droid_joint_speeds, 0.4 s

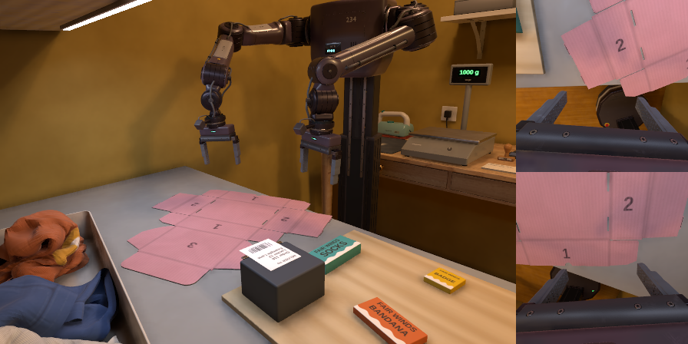R joints 89 30 -120 63 -62 17 115, 570 -249 133, -6 6 -100, 20 -98 -7, 110. L joints 82 18 -105 62 -69 4 115, 568 109 135, -2 -6 -100, -35 -94 7, 110. Torso joints 861. Base. Camera 1464 526 442, -78 -55 -29, -56 83 -4

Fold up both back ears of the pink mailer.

[-0.04, -0.15, -0.04, -0.36, 0.07, 0.15, -0.26, 0.00, 0.00, 0.00, 0.00, 0.00, 0.00, 0.00, 0.00, 0.00, 0.000, 0.000, 0.000, 0.000]
